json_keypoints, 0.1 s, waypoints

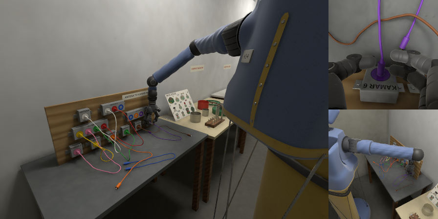R 438 -817 63, 4 -5 -100, 73 68 0, 23, tips 0 -24 158, 15 21 160, -15 22 160. Base. Camera 501 461 610, -13 -94 -31, -99 13 0
{"arm": {"points": [433.4, -811.4, 182.5, 422.7, -831.7, 62.7, 454.1, -802.4, 62.7], "thumb": [0.0, -23.9, 158.4], "index": [15.2, 21.5, 159.7], "middle": [-15.2, 21.6, 159.7]}, "base": [0.0, 0.0, 0.000]}

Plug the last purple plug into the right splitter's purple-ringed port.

{"arm": {"points": [400.7, -771.6, 210.3, 391.0, -791.8, 90.5, 421.4, -763.3, 90.5], "thumb": [0.0, -23.3, 158.4], "index": [15.2, 20.9, 160.0], "middle": [-15.2, 21.5, 159.6]}, "base": [0.0, 0.1, 0.000]}
